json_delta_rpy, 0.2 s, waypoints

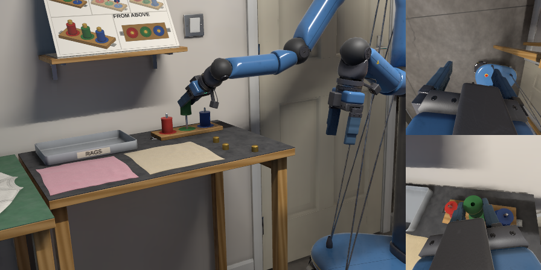R 703 -228 122, 45 -67 -58, -83 -56 0, 42. L 394 390 113, 17 0 -99, 0 -100 0, 94. Base. Camera 1010 1593 474, -19 -95 -25, -98 21 -5

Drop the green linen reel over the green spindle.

{"right": {"position": {"x": 0.0, "y": 0.0, "z": -22.3}, "grip": 0.34}}
